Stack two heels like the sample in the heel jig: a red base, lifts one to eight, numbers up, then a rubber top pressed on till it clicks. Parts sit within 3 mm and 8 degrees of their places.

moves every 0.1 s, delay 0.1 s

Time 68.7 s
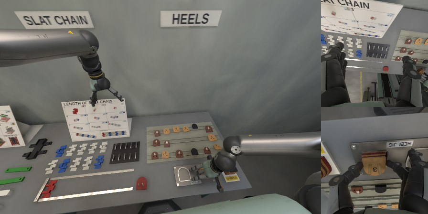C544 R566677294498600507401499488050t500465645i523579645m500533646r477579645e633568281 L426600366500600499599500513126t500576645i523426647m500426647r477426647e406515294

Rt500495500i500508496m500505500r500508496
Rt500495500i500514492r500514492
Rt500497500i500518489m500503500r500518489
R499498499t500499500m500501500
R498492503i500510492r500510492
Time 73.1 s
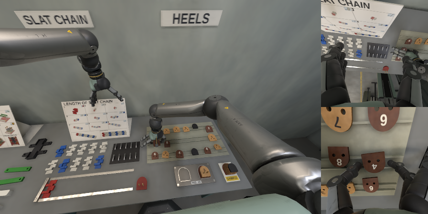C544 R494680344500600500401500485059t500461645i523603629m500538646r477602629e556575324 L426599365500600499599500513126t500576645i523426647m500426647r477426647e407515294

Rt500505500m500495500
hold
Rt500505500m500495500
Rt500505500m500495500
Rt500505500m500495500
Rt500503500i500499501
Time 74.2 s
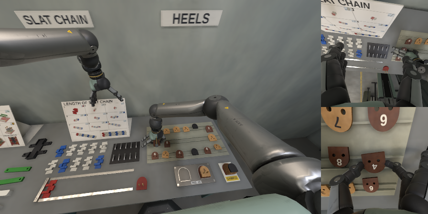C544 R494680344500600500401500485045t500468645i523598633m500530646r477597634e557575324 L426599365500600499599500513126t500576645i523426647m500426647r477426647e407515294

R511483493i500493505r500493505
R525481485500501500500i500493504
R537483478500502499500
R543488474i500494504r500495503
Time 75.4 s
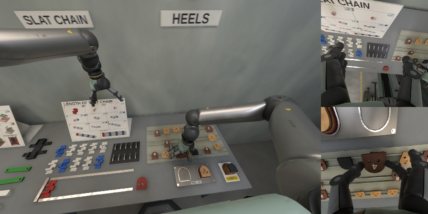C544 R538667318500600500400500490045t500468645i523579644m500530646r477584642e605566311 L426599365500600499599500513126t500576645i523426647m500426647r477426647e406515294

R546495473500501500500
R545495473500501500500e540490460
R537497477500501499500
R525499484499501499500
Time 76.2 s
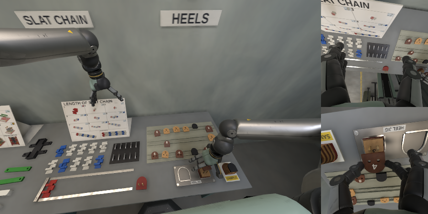C544 R566665301500600499400500493045t500468645i523578645m500530646r477582644e630562287 L426599366500600499599500513126t500576645i523426647m500426647r477426647e406515294

hold
hold
hold
R498500499
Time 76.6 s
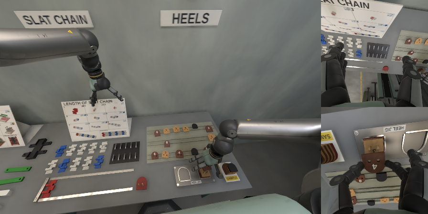C544 R566665301500600499400500493045t500468645i523578645m500530646r477582644e630562287 L426599366500600499599500513126t500576645i523426647m500426647r477426647e406515294

hold
R499499499
hold
hold
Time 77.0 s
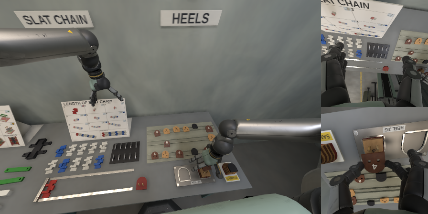C544 R565665301500600499400500493045t500468645i523578645m500530646r477582644e630562287 L426599366500600499599500513126t500576645i523426647m500426647r477426647e406515294

R500500494500501500500
R500502489
R500502487
R500502488500501500500
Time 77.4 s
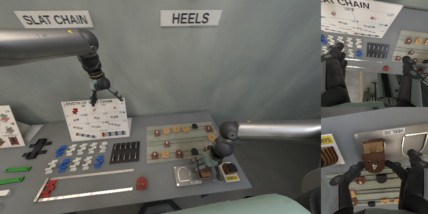C544 R565666299500600499400500494045t500468645i523578645m500530646r477582644e630563287 L426599366500600499599500513126t500576645i523426647m500426647r477426647e406515294

R500502492
R500503496
R500503499
R500503500
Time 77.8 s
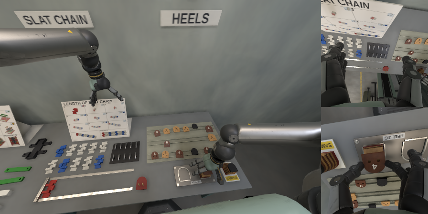C544 R566667296500600499400500495045t500468645i523578645m500530646r477582644e631564286 L426599366500600499599500513126t500576645i523426647m500426647r477426647e406515294

R499503499
R499503499
hold
hold
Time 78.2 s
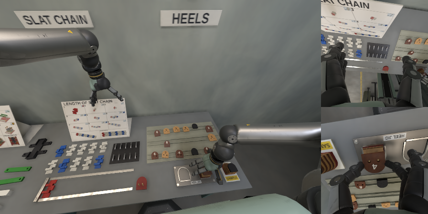C544 R566669296500600499400500495045t500468645i523578645m500530646r477582644e630564286 L426599366500600499599500513126t500576645i523426647m500426647r477426647e406515294

hold
R500506499
R500513499
R500514499
R499511499
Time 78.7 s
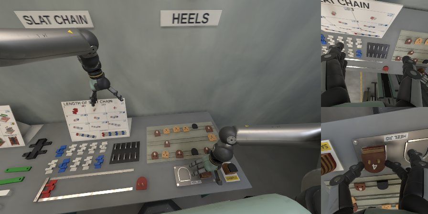C544 R566672296500600499400500495045t500468645i523578645m500530646r477582644e630566287 L426599366500600499599500513126t500576645i523426647m500426647r477426647e406515294

R499506499
hold
R500500498
hold
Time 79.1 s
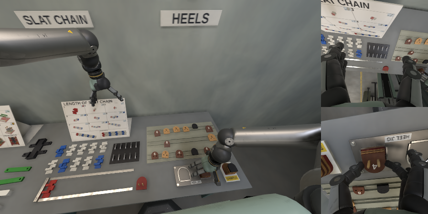C544 R566675296500600499400500495045t500468645i523578645m500530646r477582644e629567287 L426599366500600499599500513126t500576645i523426647m500426647r477426647e406515294

Rt500513497m500481495r500499500
Rt500504499m500493499
Rt500499500m500500501r500501500
Rm500501500r500501500
Rt500499500
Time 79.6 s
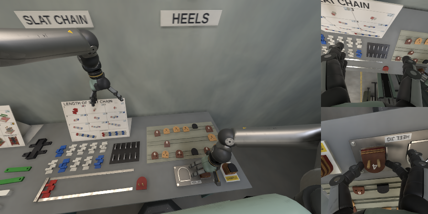C544 R566675296500600499400500495047t500467645i523578645m500531647r477581644e630567287 L426599366500600499599500513126t500576645i523426647m500426647r477426647e406515294

Rt500499500m500500499
Rt500497500m500502500
Rt500494500i500508496m500505500r500507496
Ri500515491m500505500r500511493
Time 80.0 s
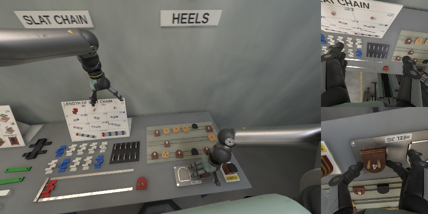C544 R566675296500600499400500495051t500465645i523578645m500534646r477582644e630567287 L426599366500600499599500513126t500576645i523426647m500426647r477426647e406515294

Rt500497500i500519488r500511493
R499498500i500515490m500501500r500510493
R499494504i500511492r500510492
R498490511i500506495r500508493
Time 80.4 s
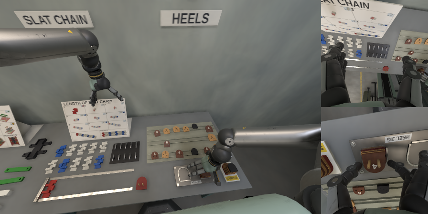C544 R566675296500600499400500495059t500461645i523597633m500538646r477595636e629567287 L426599366500600499599500513126t500576645i523426647m500426647r477426647e406515294

R495488525500499500500i500504497r500506495
R493489537r500504497
R491492545500499500500e483493523
R490496548e480495525
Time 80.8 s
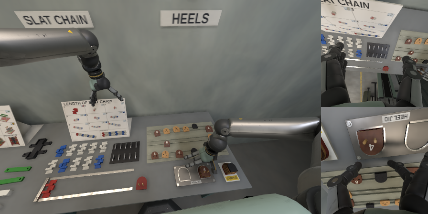C544 R564671309500600499400500494058t500461645i523603629m500537646r477603629e627565291 L426599366500600499599500513126t500576645i523426647m500426647r477426647e406515294

R490498549501499500500e479498524
R490498548e478500523
R490498548501499500500e478499522
R490498548e475498523
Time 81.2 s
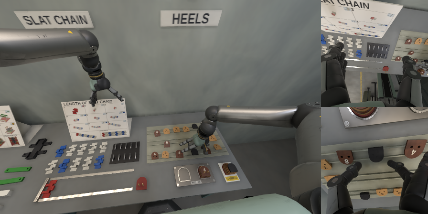C544 R560670331500600499400500492058t500461645i523603629m500537646r477602630e619564301 L426600365500600499599500513126t500576645i523426647m500426647r477426647e406515294

R490498549501499500500
R490498549
R490498549501499500500
R490499548
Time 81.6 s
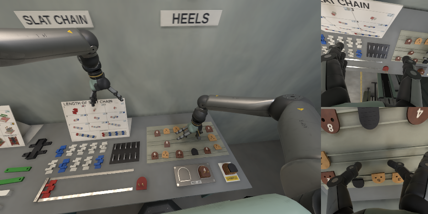C544 R556670353500600499400500491058t500461645i523602629m500537646r477602630e608563310 L426599365500600499599500513126t500576645i523426647m500426647r477426647e406515294

R491500546501499500500
R492501541
R494502528
R497504515
